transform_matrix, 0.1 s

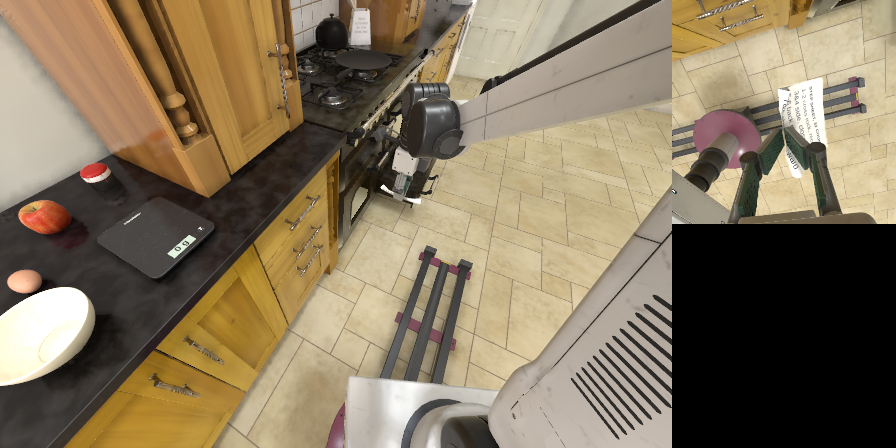R 576 76 908, 0 0 -100, 87 -49 0, 3. Base. Head 5 50. Camera 57 208 1385, 64 6 -77, 9 -100 0
matrix: 0.491 0.871 0.001 0.576 0.871 -0.491 0.001 0.076 0.001 0.000 -1.000 0.908; gripper: 0.003
base: 0.000 0.000 0.000
head: 0.087 0.872

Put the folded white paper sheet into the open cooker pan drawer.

matrix: 0.492 0.871 0.000 0.575 0.871 -0.492 0.002 0.076 0.002 -0.001 -1.000 0.908; gripper: 0.005
base: 0.035 -0.015 0.001
